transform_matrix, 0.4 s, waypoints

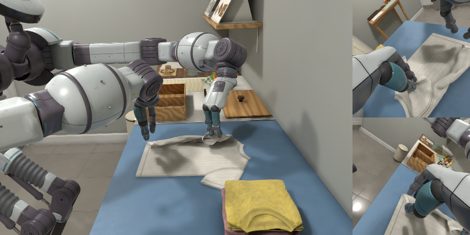R 628 -67 79, -3 9 -100, -16 98 9, 25, tips 21 36 153, 30 81 155, 6 81 154. L 852 -44 82, 1 7 -100, 21 97 7, 0, tips 21 -48 155, 30 -65 156, 6 -62 155. Base. Camera 911 -921 479, -19 91 -37, 98 19 -5
right matrix: -0.987 -0.157 -0.025 0.628 -0.159 0.984 0.086 -0.067 0.012 0.089 -0.996 0.079; gripper: 0.025; thumb: 0.021 0.036 0.153; index: 0.030 0.081 0.155; middle: 0.006 0.081 0.154
left matrix: -0.977 0.215 0.008 0.852 0.215 0.974 0.072 -0.044 0.008 0.072 -0.997 0.082; gripper: 0.000; thumb: 0.021 -0.048 0.155; index: 0.030 -0.065 0.156; middle: 0.006 -0.062 0.155
base: 0.000 0.000 0.000

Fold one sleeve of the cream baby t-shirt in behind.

right matrix: -0.987 -0.156 -0.029 0.627 -0.158 0.984 0.077 -0.067 0.016 0.080 -0.997 0.079; index: 0.030 0.080 0.155
left matrix: -0.956 0.290 0.039 0.853 0.292 0.945 0.144 -0.078 0.005 0.149 -0.989 0.055; thumb: 0.022 -0.064 0.150; index: 0.029 -0.054 0.152; middle: 0.006 -0.057 0.153
